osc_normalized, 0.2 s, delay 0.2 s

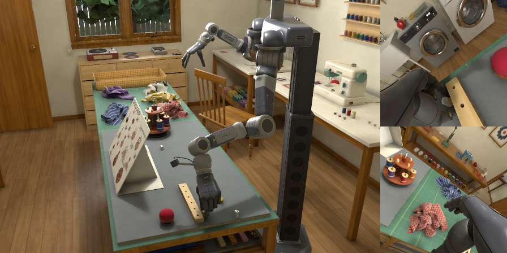R 440 -363 318, 0 0 -100, 97 26 0, 96, tips 15 -12 123, 21 106 124, 4 106 125, -13 107 122, -28 104 102. L 344 676 32, 0 0 -100, 33 -94 0, 18, tips 15 -24 125, 15 -70 126, 6 -43 74, -10 -40 66, -21 -39 59. Base. Camera 309 1778 841, 7 -92 -39, -100 -7 -2

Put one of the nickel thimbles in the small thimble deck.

[0.000, 0.000, 0.000, 0.000, 0.000, 0.000, -1.00, 0.000, 0.000, 0.000, 0.000, 0.000, 0.000, 0.000, 0.000, 0.000, 0.000, 0.000, 0.000, 0.000, 0.000, 0.000, 0.000, 0.000, 0.000, 0.000, 0.000, 0.000, 0.83, 0.000, -0.023, 0.000, 0.000, 0.019, 0.000, 0.000, 0.000, 0.000, 0.000, 0.000, 0.000, 0.000, 0.000, 0.000, 0.000, 0.000, 0.000]
